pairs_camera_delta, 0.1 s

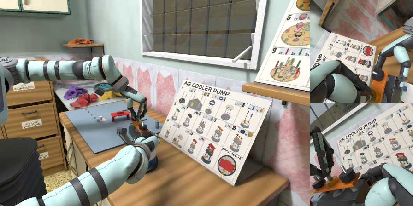R -42 121 691, -39 -3 92, 91 -13 38, 39, tips 12 15 104, 19 67 106, 3 68 106. L -59 50 702, 6 91 42, -99 1 12, 0, tips 13 -31 105, 18 -39 104, 3 -44 107. Base. Camera 464, -1 -95 -32

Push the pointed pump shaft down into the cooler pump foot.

R: position x=+1 y=+1 z=-2 rotation rx=+0.1 ry=-0.1 rz=-0.2 grip=-15 thumb thumb_x=+3 thumb_y=+37 thumb_z=-15 index index_x=-1 index_y=-28 index_z=-8 middle middle_x=+0 middle_y=-16 middle_z=-5 | L: position x=+0 y=+0 z=-1 rotation rx=+0.1 ry=+0.0 rz=+0.0 thumb thumb_x=+0 thumb_y=-5 thumb_z=-1 index index_x=+0 index_y=+1 index_z=+0 middle middle_x=+1 middle_y=+4 middle_z=-2 | base forward=+0 left=+0 turn_left=+0.0
